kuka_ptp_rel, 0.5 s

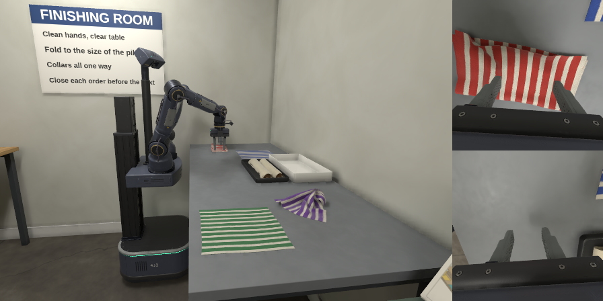R joints 6 18 26 104 -29 70 -58, 412 -164 86, 0 0 -100, 100 0 0, 45. L joints -16 24 -11 98 -19 61 16, 463 200 50, 1 1 -100, 0 -100 -1, 85. Torso joints 368. Base. Camera 235 -1595 401, 15 96 -22, 99 -15 1

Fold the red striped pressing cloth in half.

L: PTP_REL {A1 -9.54, A2 5.98, A3 2.11, A4 -0.13, A5 -0.85, A6 -0.56, A7 13.26}
L: GRIP(75.5)
